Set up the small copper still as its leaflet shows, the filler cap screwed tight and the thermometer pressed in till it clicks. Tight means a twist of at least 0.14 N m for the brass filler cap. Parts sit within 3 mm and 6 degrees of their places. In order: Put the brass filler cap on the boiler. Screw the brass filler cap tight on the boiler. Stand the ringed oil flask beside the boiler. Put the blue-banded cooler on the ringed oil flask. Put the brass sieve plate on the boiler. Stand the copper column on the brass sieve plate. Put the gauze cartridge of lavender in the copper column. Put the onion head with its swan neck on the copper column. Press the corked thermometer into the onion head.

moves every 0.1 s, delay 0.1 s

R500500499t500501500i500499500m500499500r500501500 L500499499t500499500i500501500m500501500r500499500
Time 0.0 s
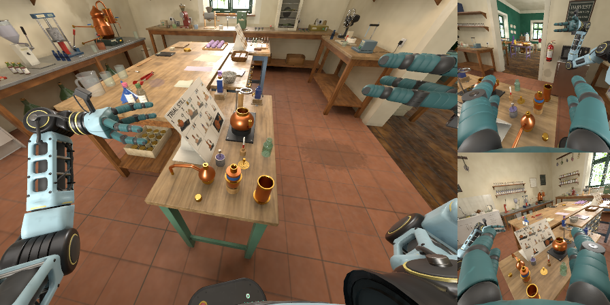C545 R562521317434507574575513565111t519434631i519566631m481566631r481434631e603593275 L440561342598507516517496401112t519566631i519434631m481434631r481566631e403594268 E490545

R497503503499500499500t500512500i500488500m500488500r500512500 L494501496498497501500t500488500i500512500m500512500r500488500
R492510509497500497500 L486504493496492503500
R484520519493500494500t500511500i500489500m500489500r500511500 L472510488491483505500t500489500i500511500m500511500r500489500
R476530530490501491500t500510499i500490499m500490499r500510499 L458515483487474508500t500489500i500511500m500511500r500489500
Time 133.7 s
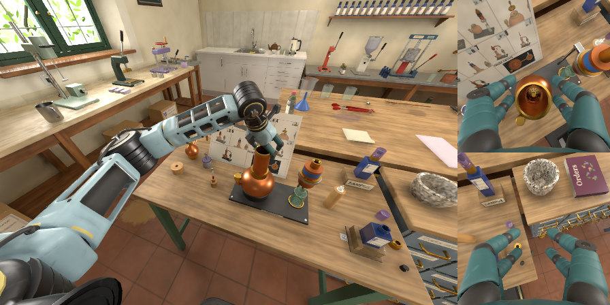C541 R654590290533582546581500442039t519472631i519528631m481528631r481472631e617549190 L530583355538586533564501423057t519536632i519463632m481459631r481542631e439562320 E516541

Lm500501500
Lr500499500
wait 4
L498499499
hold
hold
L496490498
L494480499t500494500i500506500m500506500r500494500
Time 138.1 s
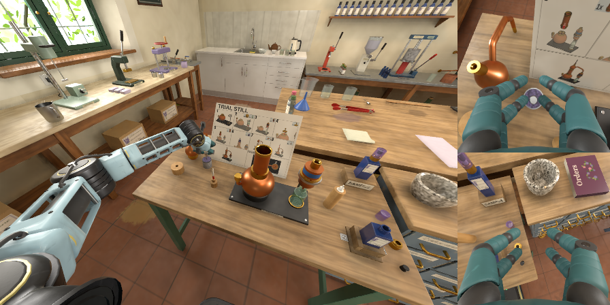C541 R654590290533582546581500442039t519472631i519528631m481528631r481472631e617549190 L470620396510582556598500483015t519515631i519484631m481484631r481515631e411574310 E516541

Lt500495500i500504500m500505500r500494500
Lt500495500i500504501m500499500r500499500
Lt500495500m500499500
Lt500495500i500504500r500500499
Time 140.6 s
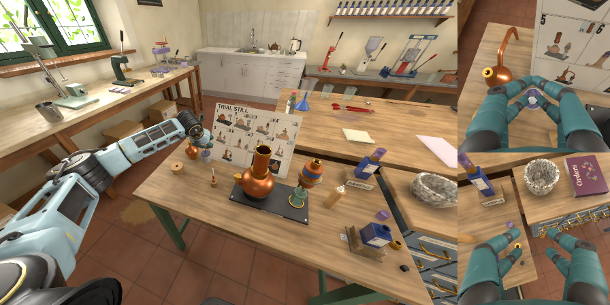C541 R654590290533582546581500442039t519472631i519528631m481528631r481472631e617549190 L470611396510582556598500483000t519504630i519493631m481486631r481510631e410571310 E516541

L504482492500502500500
L507468485500503500500
L510456479500504500500
L513445475500505500500
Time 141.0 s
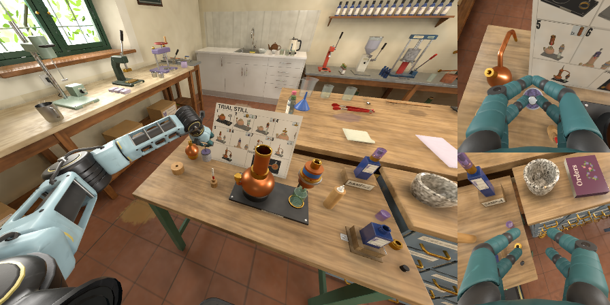C541 R654590290533582546581500442039t519472631i519528631m481528631r481472631e617549190 L471605393511582556598500481000t519504630i519493631m481486631r481510631e410570310 E516541

L515438471500505500500
L516434470500506500500
L517433469500506500500
L518432468500507500500
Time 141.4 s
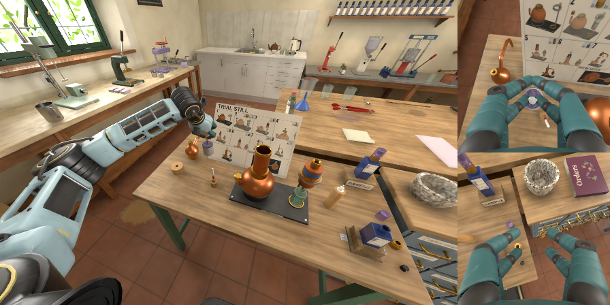C541 R654590290533582546581500442039t519472631i519528631m481528631r481472631e617549190 L476587385514582556597500475000t519504630i519493631m481486631r481510631e409564311 E516541

L520433468500507500500
L526437467499509500500
L533442466499512501500
L543450466499515501500
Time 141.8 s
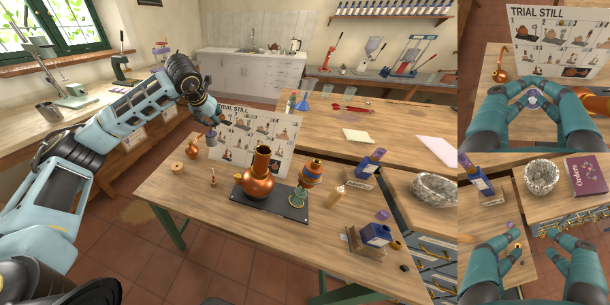C541 R654590290533582546581500442039t519472631i519528631m481528631r481472631e617549190 L484565375519582554594500466000t519504630i519493631m481486631r481510631e413556314 E516541

L551459467500518501500
L559470468500520500500
L564480470500522500500
L566487472500523500500
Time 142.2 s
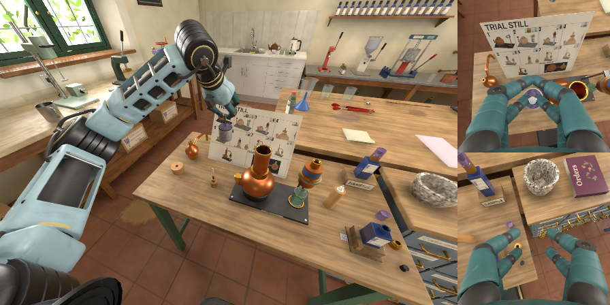C541 R654590290533582546581500442039t519472631i519528631m481528631r481472631e617549190 L499555366527582550587501451000t519504630i519493631m481486631r481510631e421551317 E516541

L567492473500523500500
L564494475500522499500
L559497477500521499500
L544504483500516499500
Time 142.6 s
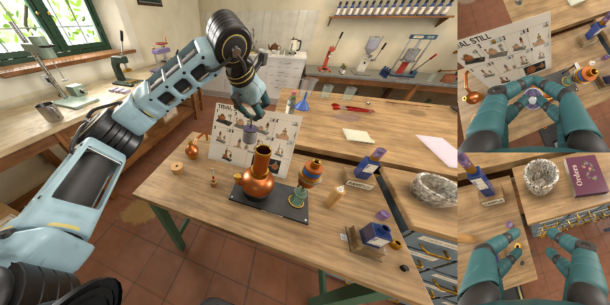C541 R654590290533582546581500442039t519472631i519528631m481528631r481472631e617549190 L520552358538582542573501432000t519504630i519493631m481486631r481510631e434548319 E516541

L529512488500511499500
L514513494
hold
hold
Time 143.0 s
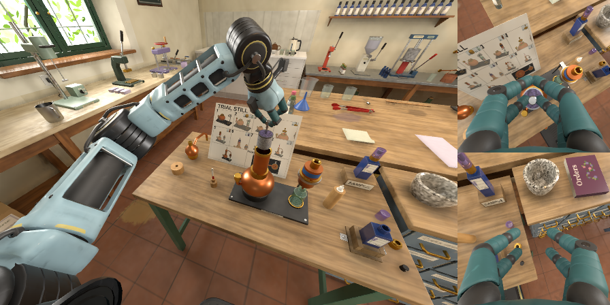C541 R654590290533582546581500442039t519472631i519528631m481528631r481472631e617549190 L530555354543582537564501423000t519504630i519493631m481486631r481510631e441548320 E516541

hold
hold
L499505499
L499509500
L498513500
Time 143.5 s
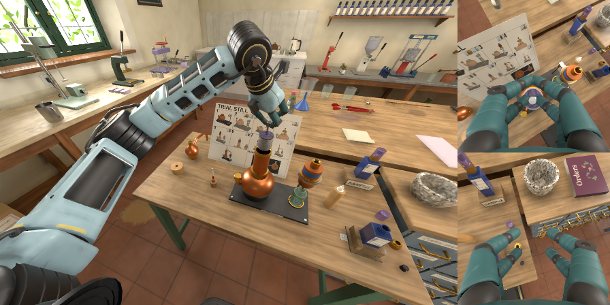C541 R654590290533582546581500442039t519472631i519528631m481528631r481472631e617549190 L530556354543582537564501423000t519504630i519493631m481486631r481510631e441549320 E516541

L498513500e497511500
Re501502501 L498515499e499513500
L499519499e498515501
L499524499e495514501
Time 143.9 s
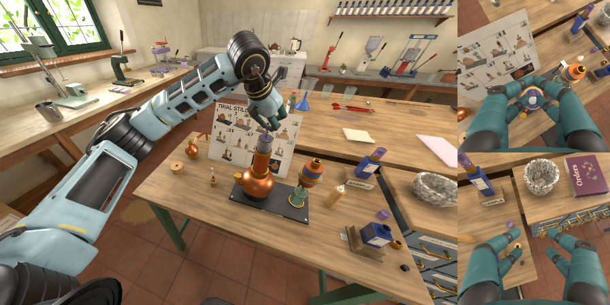C541 R654590290533582546581500442039t519472631i519528631m481528631r481472631e617549190 L530559355544582537564501423000t519504630i519493631m481486631r481510631e441551320 E516541

L498529499e494515500
L498532499
L498532499
L499530499
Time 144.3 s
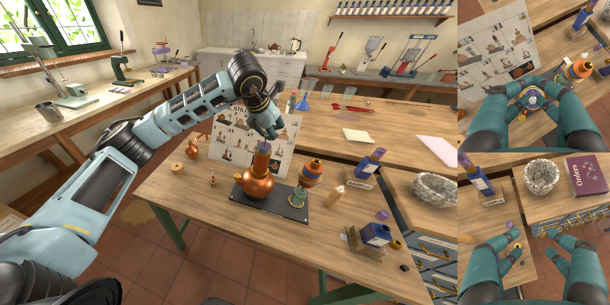C541 R654590290533582546581500442039t519472631i519528631m481528631r481472631e617549190 L530568355543582537564501423000t519504630i519493631m481486631r481510631e439556320 E516541

L499527499
L498522499
L498516499
L498509499
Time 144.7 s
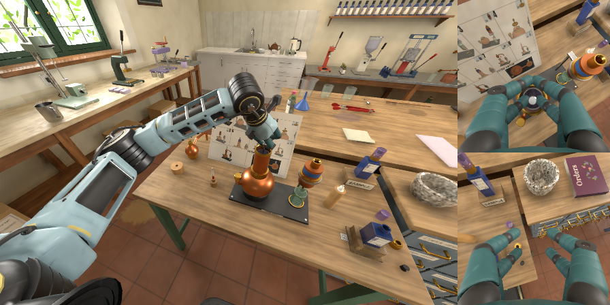C541 R654590290533582546581500442039t519472631i519528631m481528631r481472631e617549190 L530577354543582537564501423000t519504630i519493631m481486631r481510631e437561320 E516541

hold
hold
hold
hold
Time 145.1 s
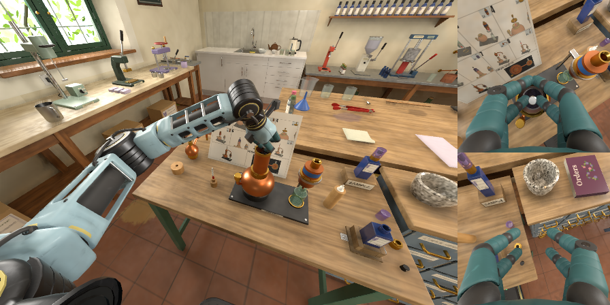C541 R654590290533582546581500442039t519472631i519528631m481528631r481472631e617549190 L530579355543582537564501423000t519504630i519493631m481486631r481510631e436562320 E516541

Lr500485493
Lt500496497i500509495m500511495r500490495
Lt500507500i500497499m500502499r500501499
Lt500515501i500489500m500496500r500508500
Lt500514501i500488501m500495500r500509500
Lm500494501r500508501
Lm500497500r500504500
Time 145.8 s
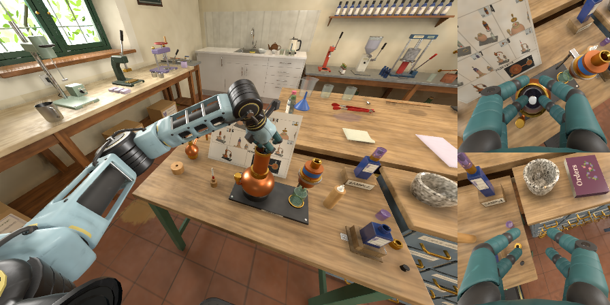C541 R654590290533582546581500442039t519472631i519528631m481528631r481472631e617549190 L530579354543582537564501423017t519517631i519484631m481483631r481517631e436562320 E516541

Li500498500
Lr500502501
hold
Lr500503501
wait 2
L498490498
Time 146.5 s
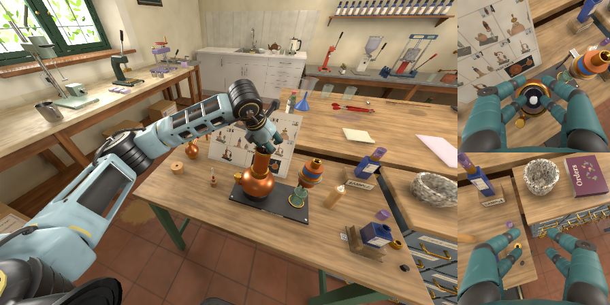C541 R654590290533582546581500442039t519472631i519528631m481528631r481472631e617549190 L530579354543582537564501423022t519519631i519481631m481481631r481518631e436562320 E516541

L494480498501499500500t500506500i500494500m500494500r500509501
L483473502501495499500t500518500i500482500m500482500r500524500
L469473508501490499500t500529500i500471500m500471500r500530499
L453481515500484499500t500525500i500474500m500474500r500525499
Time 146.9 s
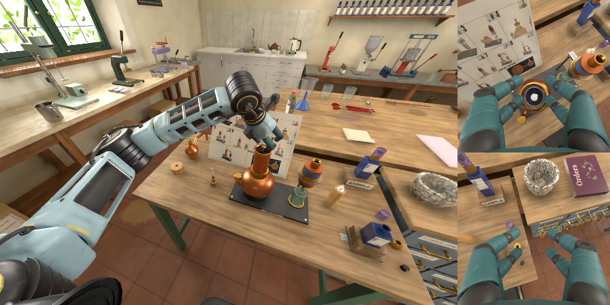C541 R654590290533582546581500442039t519472631i519528631m481528631r481472631e617549190 L528574355543582539566501425041t519529631i519472631m481472631r481531632e436560320 E516541

L441489522500480500500r500514500
L433496526500476500500r500506500
L430499528500474500500
L429501529500473500500
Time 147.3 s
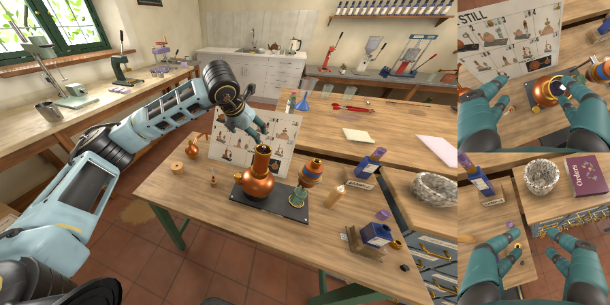C541 R654590290533582546581500442039t519472631i519528631m481528631r481472631e617549190 L511570361535581547580500440082t519549631i519451631m481451631r481550631e426558318 E516541

L429501529500474500500
L429503530500474500500
L430506531500474500500
L432513534500475500500
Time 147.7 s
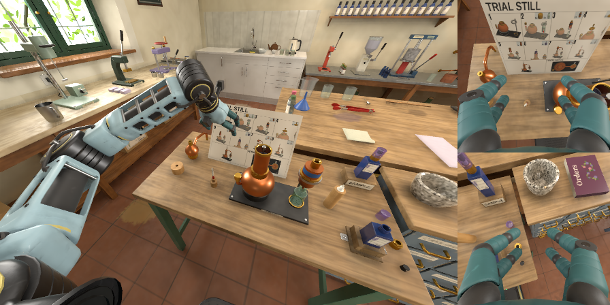C541 R654590290533582546581500442039t519472631i519528631m481528631r481472631e617549190 L489571371521581554593500464083t519550631i519450631m481450631r481550631e415558315 E516541

L435520536500476500500
L441528539500478501500
L447536540500480500500
L454543542500483501500
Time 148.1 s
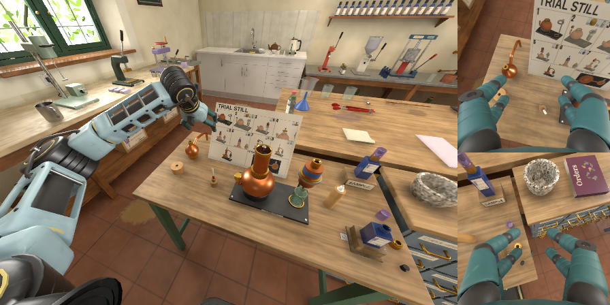C541 R654590290533582546581500442039t519472631i519528631m481528631r481472631e617549190 L470577382507582557599499488083t519550631i519450631m481450631r481550631e407560311 E516541

L460550542500486500500
L465553542501487500500
L468556542501488500500
L470557541501489500500
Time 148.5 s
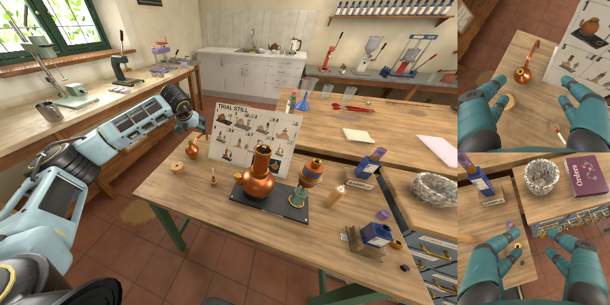C541 R654590290533582546581500442039t519472631i519528631m481528631r481472631e617549190 L457592396498582557600499504083t519550631i519450631m481450631r481550631e407564310 E516541

L472556539501490501500
L479552532
L485545523501496501500
L492530514
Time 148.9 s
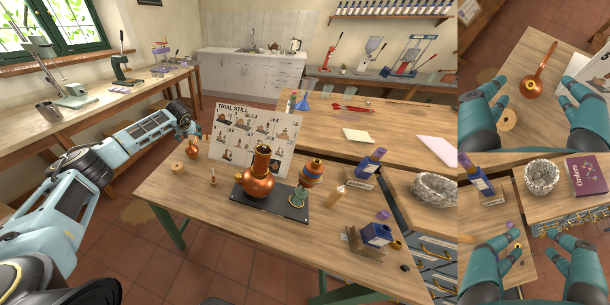C541 R654590290533582546581500442039t519472631i519528631m481528631r481472631e617549190 L449609407492582556599500514083t519550631i519450631m481450631r481550631e411568311 E516541

hold
hold
L500502499
L500501499
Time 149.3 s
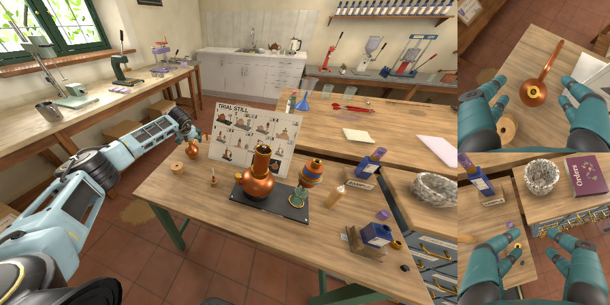C541 R654590290533582546581500442039t519472631i519528631m481528631r481472631e617549190 L448614410491582557599500515083t519550631i519450631m481450631r481550631e414571312 E516541

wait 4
L500499499
hold
hold
L500507499
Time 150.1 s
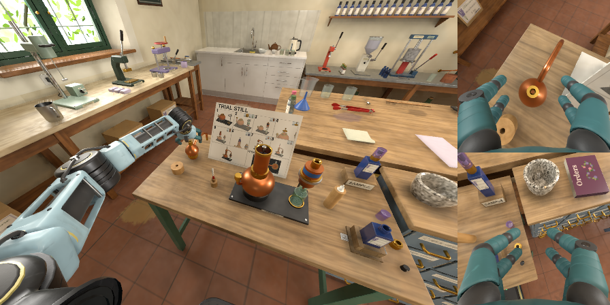C541 R654590290533582546581500442039t519472631i519528631m481528631r481472631e617549190 L448615410491582557599500515083t519550631i519450631m481450631r481550631e414571312 E516541

L499515499
L499525498500499500500
L498530498
L499533498
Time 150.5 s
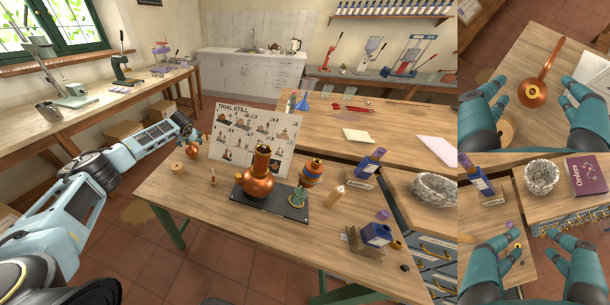C541 R654590290533582546581500442039t519472631i519528631m481528631r481472631e617549190 L448619410491582557599500515083t519550631i519450631m481450631r481550631e414572312 E516541

L499533499t500496500i500505500m500505500r500496500
L499531499
L499527499t500496500m500505500r500496500
L499519498t500496500i500505500m500505500r500496500
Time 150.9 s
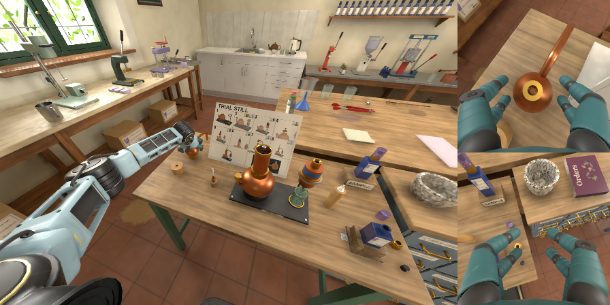C541 R654590290533582546581500442039t519472631i519528631m481528631r481472631e617549190 L448629410491582557599500516076t519546631i519454631m481454631r481547631e416576312 E516541

Lt500496500i500505500m500505500r500496500
Lt500495500m500505500r500496500
Lt500495500i500505500m500505500r500496500
Lt500495500i500505500m500505500r500496500
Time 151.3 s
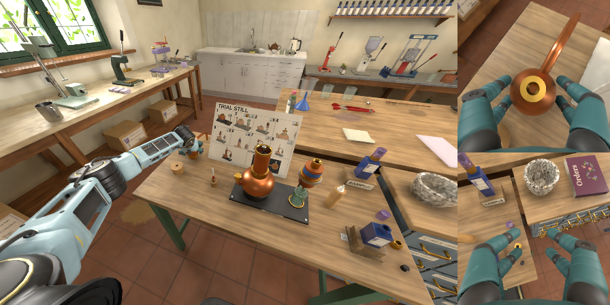C541 R654590290533582546581500442039t519472631i519528631m481528631r481472631e617549190 L448633410491582557599500516067t519542631i519458631m481459631r481544631e417577311 E516541

Lt500495500i500505500m500505500r500495500
Lt500495500i500505500m500505500
Lt500499500i500500499m500501500r500495500
Lt500501500i500499500m500499500r500495500
Lr500495500
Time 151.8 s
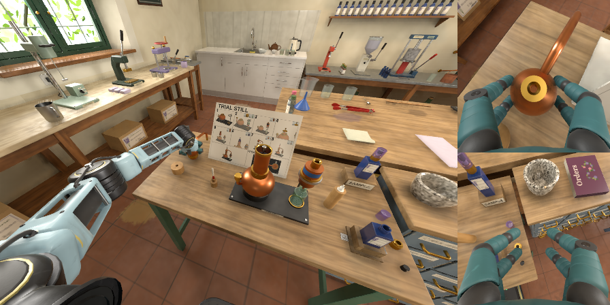C541 R654590290533582546581500442039t519472631i519528631m481528631r481472631e617549190 L448633410491582557599500516060t519538631i519461631m481462631r481538631e417577311 E516541

Lt500499500i500502500m500502500r500499500
Lt500488499i500518498m500518498r500484498
Lt500478495i500533492m500533492r500469492
Lt500472492i500542486m500542486r500459485
Lm500540486
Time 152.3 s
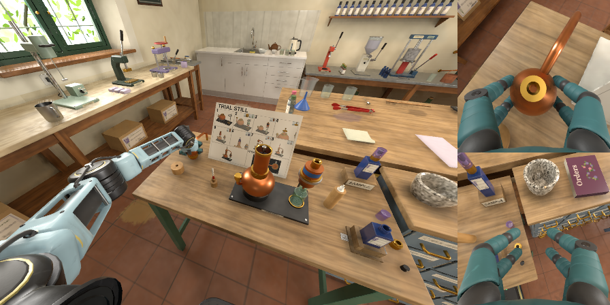C541 R654590290533582546581500442039t519472631i519528631m481528631r481472631e617549190 L448633410491582557599500516055t519535631i519464631m481464631r481535631e417577311 E516541

L500498499t500475493r500462486
L500494499
L499487499
L499477499
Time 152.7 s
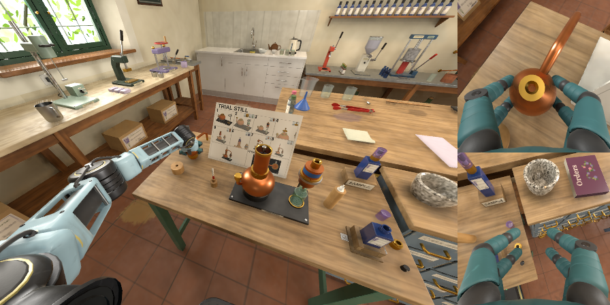C541 R654590290533582546581500442039t519472631i519528631m481528631r481472631e617549190 L448633410491582557599500516054t519534630i519464631m481464631r481534631e417577311 E516541

L499470499
L499466499
L499469499
L500477499
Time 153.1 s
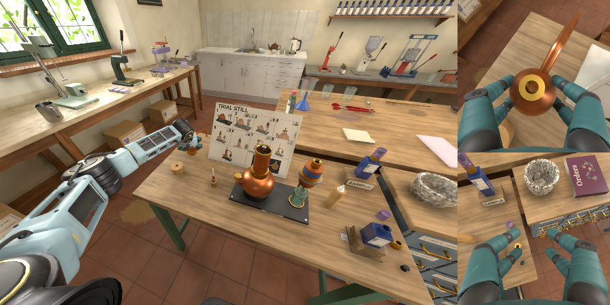C541 R654590290533582546581500442039t519472631i519528631m481528631r481472631e617549190 L448624410491582557599500516054t519534630i519464631m481464631r481534631e415575312 E516541

hold
hold
hold
hold
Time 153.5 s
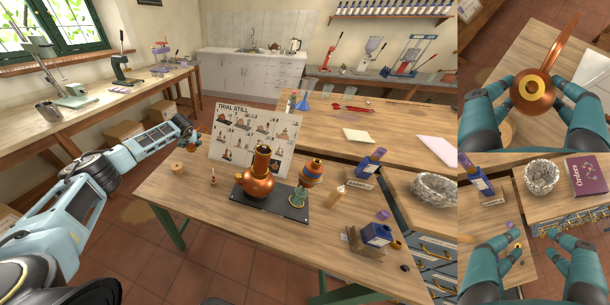C541 R654590290533582546581500442039t519472631i519528631m481528631r481472631e617549190 L448620410491582557599500516054t519534630i519464631m481464631r481534631e415573312 E516541

hold
L499490499
L499479499
L499462499
L499449498
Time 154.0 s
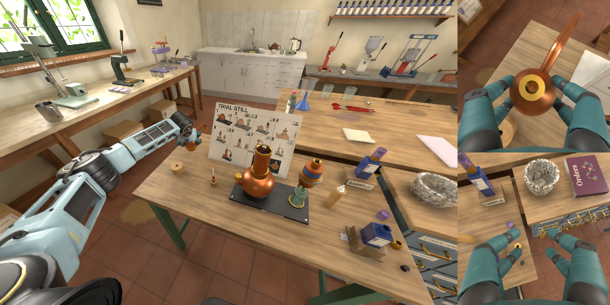C541 R654590290533582546581500442039t519472631i519528631m481528631r481472631e617549189 L448617410491582557599500516054t519534630i519464631m481464631r481534631e414572312 E516541

L499437499
L499429499
L499424499
L499422499
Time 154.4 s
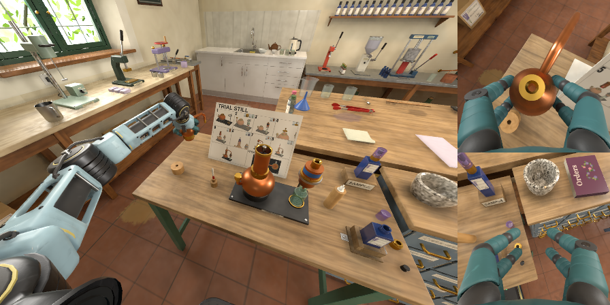C541 R654590290533582546581500442039t519472631i519528631m481528631r481472631e617549189 L448599410491582557599500516054t519534630i519464631m481464631r481534631e414566313 E516541

L500422498
L501421497500501500500
L506423493500504500500
L513426488500508500500
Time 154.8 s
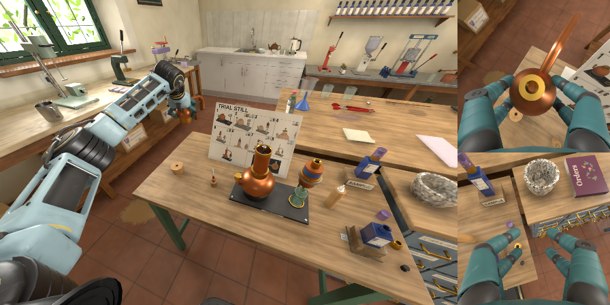C541 R654590290533582546581500442039t519472631i519528631m481528631r481472631e617549189 L448575410491582557599500515054t519534630i519464631m481464631r481534631e416557315 E516541

L523436480501514500500
L533447473501519500500
L540463468501523500500
L543476466501526500500
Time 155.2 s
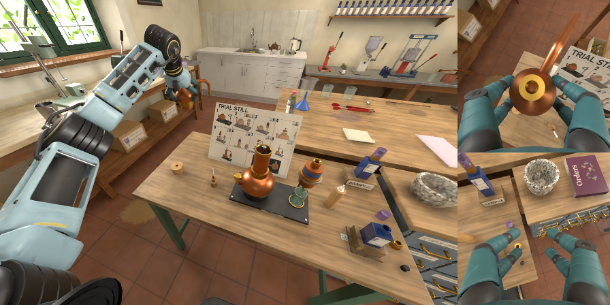C541 R654590290533582546581500442039t519472631i519528631m481528631r481472631e617549190 L455556404500582558600500501054t519534630i519464631m481464631r481534631e419548316 E516541

L545488465500527500500
L546495464500527500500
L546499464500527500500t499476494i501540486m501540486r501462486
L546500464500528499500i501540486m501540486r501462486
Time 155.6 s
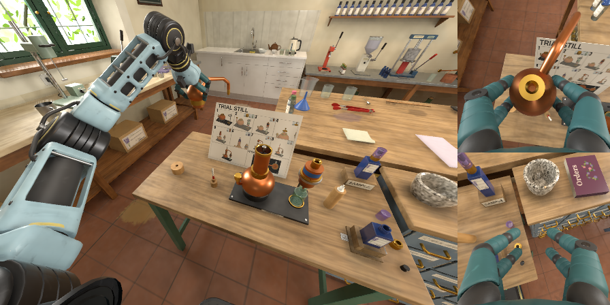C541 R654590290533582546581500442039t519472631i519528631m481528631r481472631e617549190 L470551394515581556596501473054t519534630i519464631m481464631r481534631e418548315 E516541

L546500464500528499500i501540486m501540486r501462486
L547500464500528499500i501540486m501540486r501462486
L547500464500528500500i501540486m501540486r501462486
L547500464500528500500i501540486m501540486r501462486
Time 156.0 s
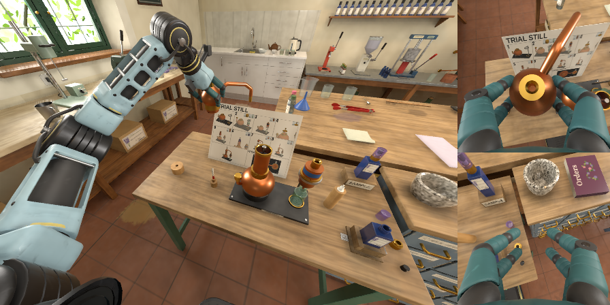C541 R654590290533582546581500442039t519472631i519528631m481528631r481472631e617549190 L484551383531581550585501447054t519534630i519464631m481464631r481534631e418550316 E516541

L546500464500528500500i501540486m501540486r501462486
L547501464500528499500i501540486m501540486r501462486
L546503464499527499500i502540486m502540486r502462486e522508507
L547505464499527499500i502540486m502540486r502462486e524508507
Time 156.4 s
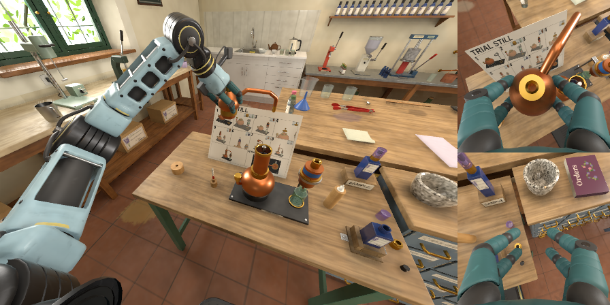C541 R654590290533582546581500442039t519472631i519528631m481528631r481472631e617549190 L499551372543581540566502425054t519534630i519464631m481464631r481534631e421550317 E516541

L546507465500527500500i502540486m502540486r502462486
L546508465500527500500i502540486m502540486r502462486
L545510466500527500500i502540486m502540486r502462486
L542512468500525499500i502540486m502540486r502462486
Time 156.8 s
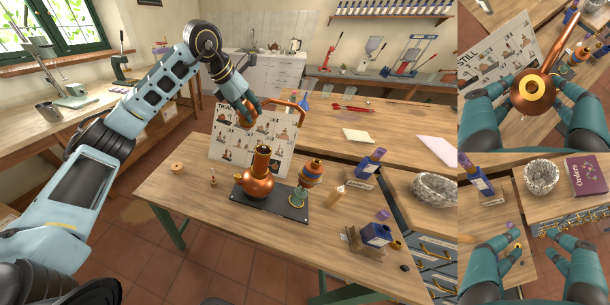C541 R654590290533582546581500442039t519472631i519528631m481528631r481472631e617549190 L514554361552581525542502409054t519534630i519464631m481464631r481534631e428553319 E516541

L535518473500521499500i502540486m502540486r502462486
L526524479500516499500i502540485m502540485r502462486
L515529486500510499500i502540485m502540485r502462486
L507529492i502540486m502540486r502462486
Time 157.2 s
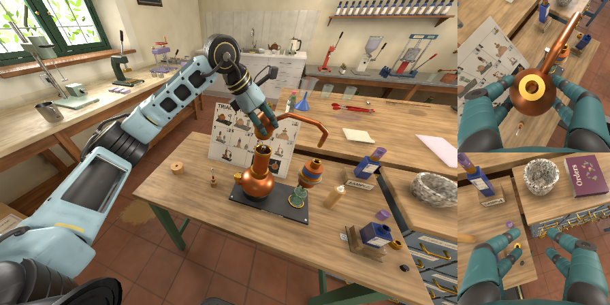C541 R654590290533582546581500442039t519472631i519528631m481528631r481472631e617549190 L525560353557581513521502402054t519534630i519464631m481464631r481534631e435555320 E516541

L501522497i502540486m502540486r502462486
Li502540486m502540486r502462486
Li502540486m502540486r502462486
Li502540486m502540486r502462486
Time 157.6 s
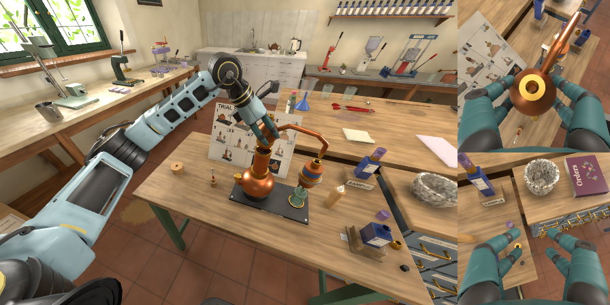C541 R654590290533582546581500442039t519472631i519528631m481528631r481472631e617549190 L527566352557581512518502402054t519534630i519464631m481464631r481534631e434560320 E516541

Li502540486m502540486r502462486
Li502540486m502540486r502462486
Li502540486m502540486r502462486
Li502540486m502540486r502462486
Li502540486m502540486r502462486
L497499499i502540486m502540486r502462486
Li502540486m502540486r502462486
Li502540486m502540486r502462486
Li502540486m502540486r502462486
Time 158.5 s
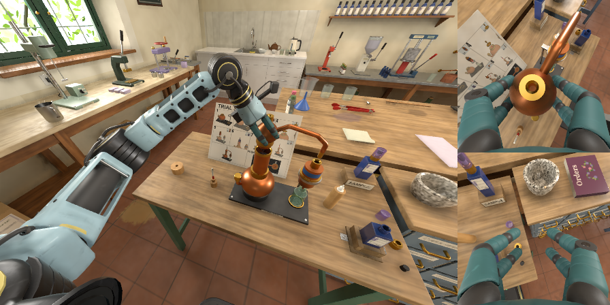C541 R654590290533582546581500442039t519472631i519528631m481528631r481472631e617549190 L526567352557581512518502402054t519534630i519464631m481464631r481534631e434560320 E516541

Li502540486m502540486r502462486
Li502540486m502540486r502462486
Li502540486m502540486r502462486
L499501499i502540486m502540486r502462486
L500506499i502540486m502540486r502462486
L500511499499500500500i502540486m502540486r502462486
L500513499i502540486m502540486r502462486
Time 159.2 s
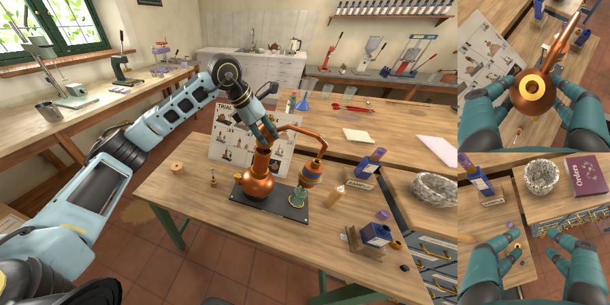C541 R654590290533582546581500442039t519472631i519528631m481528631r481472631e617549190 L527567352557581512518502402054t519534630i519464631m481464631r481534631e434560320 E516541

L499513499i502540486m502540486r502462486
L499512499i502540486m502540486r502462486
L498511499i502540486m502540486r502462486
L498510499i502540486m502540486r502462486
